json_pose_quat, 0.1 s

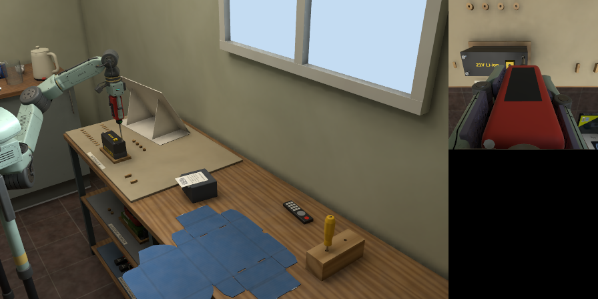R 726 0 243, 0 0 -100, -28 -96 0, 42. Base. Camera -389 -1543 980, 68 57 -45, 63 -78 -3
{"arm": {"position": [0.726, 0.000, 0.243], "rotation": [0.001, -0.990, 0.143, 0.001], "gripper": 0.042}, "base": [0.000, 0.000, 0.000]}

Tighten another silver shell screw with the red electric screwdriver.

{"arm": {"position": [0.727, 0.000, 0.236], "rotation": [0.001, -0.990, 0.143, 0.005], "gripper": 0.031}}
